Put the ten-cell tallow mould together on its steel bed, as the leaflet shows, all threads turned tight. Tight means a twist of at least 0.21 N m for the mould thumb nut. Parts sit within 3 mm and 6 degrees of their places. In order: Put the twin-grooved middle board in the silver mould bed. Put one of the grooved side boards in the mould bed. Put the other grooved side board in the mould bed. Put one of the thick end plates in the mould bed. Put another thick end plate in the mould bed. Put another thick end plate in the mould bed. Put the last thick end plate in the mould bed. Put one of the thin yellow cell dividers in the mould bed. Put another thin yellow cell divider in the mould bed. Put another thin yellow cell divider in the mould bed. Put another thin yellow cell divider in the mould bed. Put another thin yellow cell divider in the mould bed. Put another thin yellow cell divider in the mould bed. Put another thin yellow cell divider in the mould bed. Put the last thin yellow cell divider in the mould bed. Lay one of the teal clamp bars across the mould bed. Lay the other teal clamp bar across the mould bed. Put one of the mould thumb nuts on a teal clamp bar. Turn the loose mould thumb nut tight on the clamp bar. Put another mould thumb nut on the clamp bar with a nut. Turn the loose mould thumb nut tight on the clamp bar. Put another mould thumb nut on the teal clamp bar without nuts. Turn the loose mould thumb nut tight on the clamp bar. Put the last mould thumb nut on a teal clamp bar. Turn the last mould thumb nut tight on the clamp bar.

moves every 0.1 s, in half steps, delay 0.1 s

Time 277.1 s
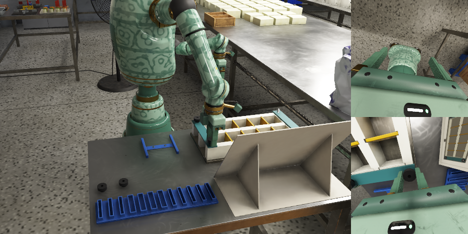C529 R531675509500600500517500401031e504561541 L561688699500600501523501403110e497649729

R500500500499608502500
R500500500499608502500
R500500500499608502500
R500500500499608502500
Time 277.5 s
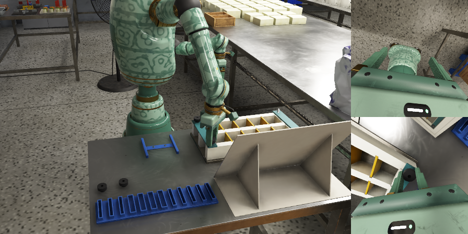C529 R532675509500600500438500421031e508560542 L561688699500600501523501403110e497649729

R500500500499608502500
R500500500499606502500
R500500500499606502500
R500500500499608502500
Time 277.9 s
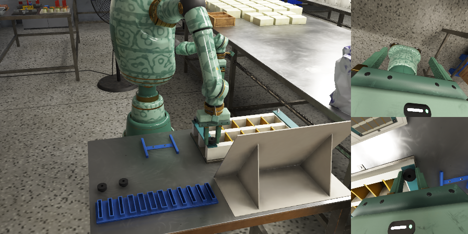C529 R532675509500600500400500492030e512559543 L561688699500600501523501403110e497649729

R500500500500608503500
R500500500500608503500
R500500500500608503500
R500500500500608503500
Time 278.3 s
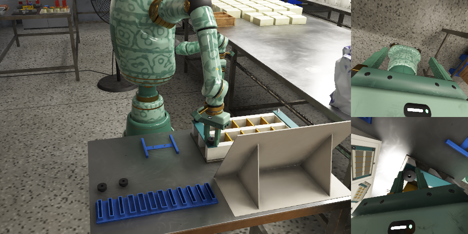C529 R532675509500600500428500569030e518559545 L561688699500600501523501403110e497649729

R498500499500608503500
R498500499502606501500
R500500500502606501500
R500500500502608501500
